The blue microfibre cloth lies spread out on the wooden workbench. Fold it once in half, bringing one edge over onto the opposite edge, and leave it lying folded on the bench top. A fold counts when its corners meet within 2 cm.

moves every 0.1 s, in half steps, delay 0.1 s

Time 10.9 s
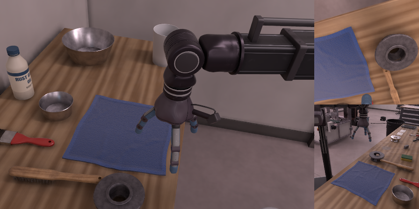C540 R516630372500600500419500442142t500418647i571541647m429541647e541569375

hold
R490500505498504502500t500506500i495497500m505497500
R473500512498512504500t500512500i490494500m510494500
R449500521496522506500t500511500i490494500m510494500
R430500529495532508500t500509499i491495499m509495499
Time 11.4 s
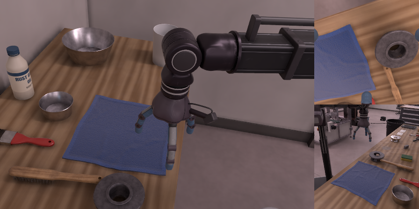C540 R513630373498600499416498445129t500427647i563536647m437536647e539569376

R416498533491538509500t500506500i491495500m509495500
R410498536491540511500t500505500i490495500m510495500
R408498538489540511500t500506500i490494500m510494500
R410496538489540511500t500507500i490494500m510494500
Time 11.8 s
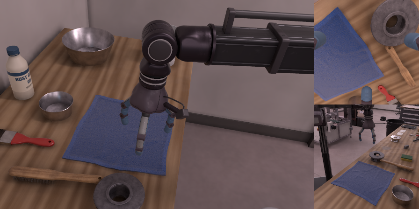C540 R496630379491599494406490469103t500437647i550529647m450529647e526569384

R410496538489540509500t500508500i490494500m510494500
R410494538489540509500t500508500i490494500m510494500
R410494538489538509500t500508500i490494500m510494500
R410494536487538509500t500508500i490494500m510494500
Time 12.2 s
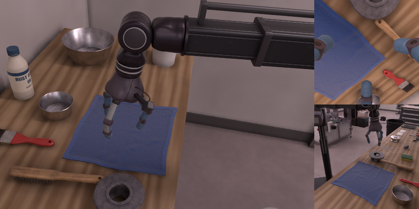C540 R482629385485598491402484490081t500446647i540523647m461523647e517569390

R410494536486538507500t500508500i489494500m511494500
R410494538484540507500t500511500i489494500m511494500
R410492538484540507500t500512500i494497500m506497500
R412492536484538507500t500512500i495497500m505497500
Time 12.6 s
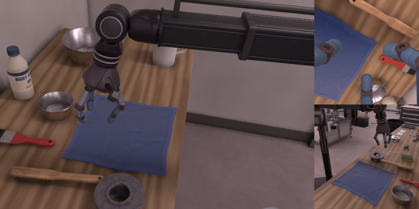C540 R465628391478597486403481516054t500457647i527516647m473516647e505569397

R412490536482538507500t500512500i497498500m503498500
R410490536482538505500t500503499i495497498m505497498
R420492533484534505500t500509497i486492494m514492494
R438492528486526503500t500505500i500499500m500499500
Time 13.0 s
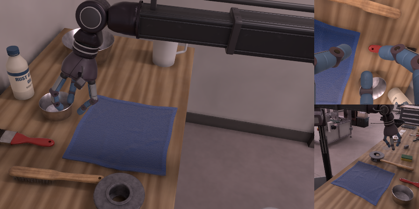C540 R449627397471594482410480540039t500469646i522513646m478513646e493569405

R461494517492516503500t500506499i496497499m504497499
R482496507496508502500t500511497i490494496m510494496
Rt500499501i504503502m496503502
Ri508505503m492505503
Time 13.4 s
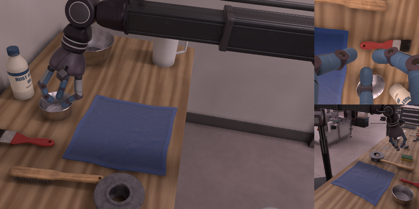C540 R442626400468593480415481550018t500479644i513507643m487507643e487569409

hold
R500500500
R500504500
R500512500e500512500
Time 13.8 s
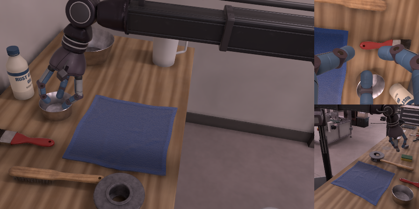C540 R442626400468593481415481550036t500474647i523513647m477513647e487569409

R500524500e500524500
R500538500e500538500
R500552500e498548500
R500564500e494554498
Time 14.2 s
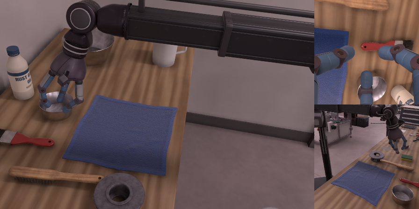C540 R442630400468593481415481549037t500473647i523513647m477513647e487572409

R500566500e494554498
R500566500e494554498
R500564500e498554500
R500566500e498554500
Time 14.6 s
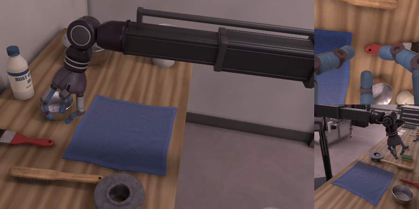C540 R442641400469593481415482549037t500473647i523513647m477513647e486582409

R500564500e498554500
R500566500e498554500
R500564500e500554500
R500564500e500554500
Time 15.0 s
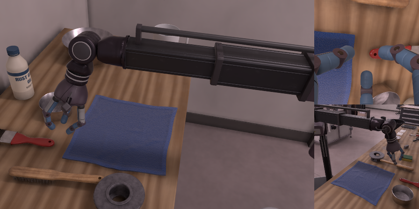C540 R442651400469593481415482549037t500473647i523513647m477513647e486592409

R500564500e500554500
R500566500e498554500
R500564500e500554500
R500564500e500554500
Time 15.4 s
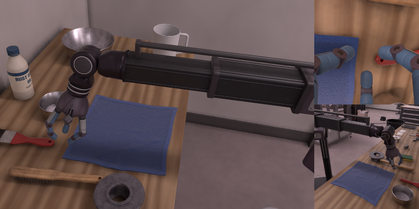C540 R442662400469593481415482549037t500473647i523513647m477513647e486605409

R502560500e502554502
R502550502e506554506
R500536502e506538504
hold
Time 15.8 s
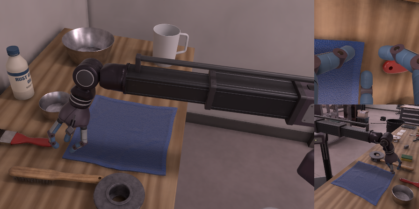C540 R442670400468593481415481549037t500473647i523513647m477513647e486612409

R500504500
hold
hold
hold
R500508498505498492500
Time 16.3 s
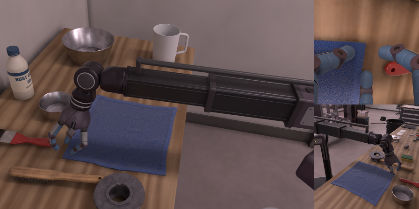C540 R442672400468593481415481549037t500473647i523513647m477513647e487614409

R500514496511496483500
R498518496516496475500
R498518494518496471500
R498516496520496469500
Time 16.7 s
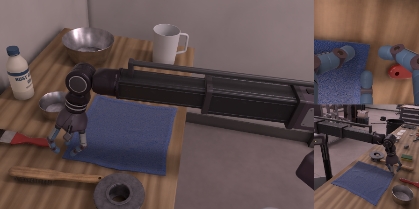C540 R442674400478597487412487547037t500473647i523513647m477513647e482614407

R498512496520494471500
R498506496516494473500
R500502496513496479500
R500500498509498485500
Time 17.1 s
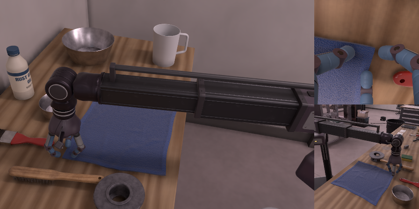C540 R443676399497600498410498543037t500473647i523513647m477513647e469614399

hold
hold
hold
hold
hold
